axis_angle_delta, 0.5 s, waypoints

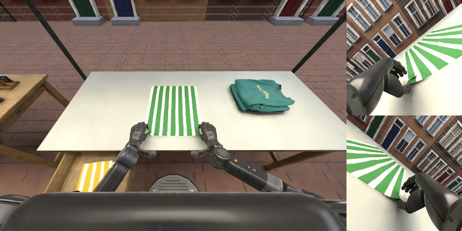R 390 -166 829, 50 4 -87, 86 6 50, 32, tips 15 23 124, 21 71 126, 4 70 125, -12 71 121, -28 73 109. L 389 164 829, 50 -4 -87, -86 6 -50, 33, tips 15 -23 125, 21 -71 125, 4 -71 125, -12 -71 121, -27 -73 109. Base. Head 0 54. Camera 64 0 1445, 59 0 -81, 0 -100 0

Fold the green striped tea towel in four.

right position: -2.3 -0.5 1.0; rotation: 0.06 1.00 0.04 0.9; gripper: 3.2; thumb: 0.0 -0.1 0.0; index: 0.0 0.1 -0.1; middle: 0.0 0.0 0.0; ring: 0.0 0.0 0.0; little: 0.0 0.0 0.0
left position: -2.3 0.5 1.0; rotation: 0.50 0.87 -0.05 1.1; gripper: 3.2; thumb: 0.0 0.0 0.0; index: 0.0 0.0 0.0; middle: 0.0 0.0 0.0; ring: 0.0 0.0 0.0; little: 0.0 0.1 0.0
base: 0.0 0.0 0.0
head: -0.1 0.0
